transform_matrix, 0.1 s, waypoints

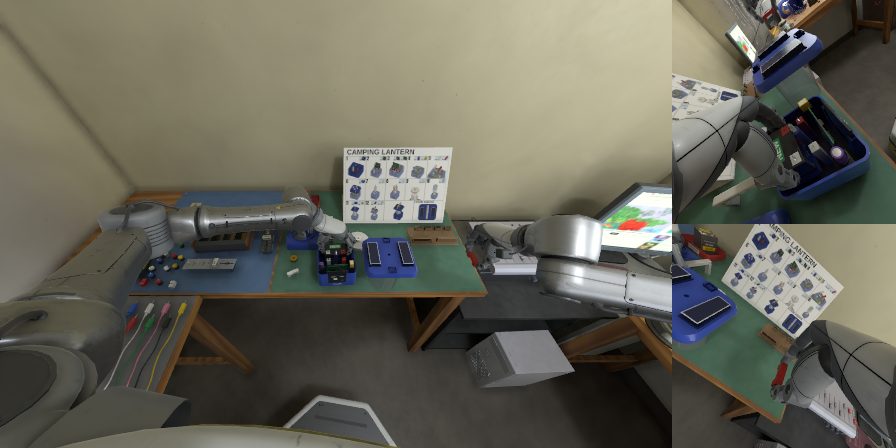R 541 -311 183, 0 0 -100, 98 20 0, 23, tips 14 24 134, 17 76 136, 7 49 68, -12 47 60. L 596 77 69, -1 0 -100, -21 98 0, 64, tips 12 -10 134, 26 -90 135, 8 -91 135, -11 -47 60. Base. Head 8 46. Camera 136 10 683, 69 10 -72, 14 -99 0
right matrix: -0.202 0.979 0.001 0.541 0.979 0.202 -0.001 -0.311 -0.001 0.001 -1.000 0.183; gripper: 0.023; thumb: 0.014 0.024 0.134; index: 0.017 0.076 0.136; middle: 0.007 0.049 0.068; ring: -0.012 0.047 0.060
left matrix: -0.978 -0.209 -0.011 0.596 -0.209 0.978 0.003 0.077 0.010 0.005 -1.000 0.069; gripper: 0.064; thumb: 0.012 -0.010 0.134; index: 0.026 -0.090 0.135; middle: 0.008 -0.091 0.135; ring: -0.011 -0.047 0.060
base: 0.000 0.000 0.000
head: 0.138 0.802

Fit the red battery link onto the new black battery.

right matrix: -0.210 0.978 -0.001 0.541 0.978 0.210 -0.005 -0.312 -0.005 -0.002 -1.000 0.183; gripper: 0.007; thumb: 0.013 0.037 0.131; index: 0.017 0.063 0.132; ring: -0.011 0.046 0.060
left matrix: -0.978 -0.208 -0.013 0.596 -0.208 0.978 0.008 0.077 0.011 0.011 -1.000 0.069; gripper: 0.069; thumb: 0.012 -0.008 0.134; index: 0.026 -0.093 0.136; middle: 0.007 -0.093 0.136; ring: -0.011 -0.046 0.060
base: 0.000 0.001 -0.001
head: 0.135 0.806
